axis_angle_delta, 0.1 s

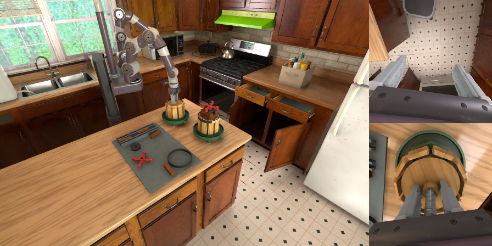R 317 -395 1080, 0 0 -100, 72 69 0, 40. L 320 187 1272, 0 -1 -100, 1 100 -1, 94. Base. Camera -99 -1649 1777, 30 77 -57, 92 -38 -3

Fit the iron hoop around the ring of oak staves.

right position: 0.0 0.0 1.0; rotation: -0.99 -0.10 -0.02 0.1
left position: 0.0 0.0 0.0; rotation: -0.86 -0.50 0.00 0.1
base: 0.0 0.0 0.0
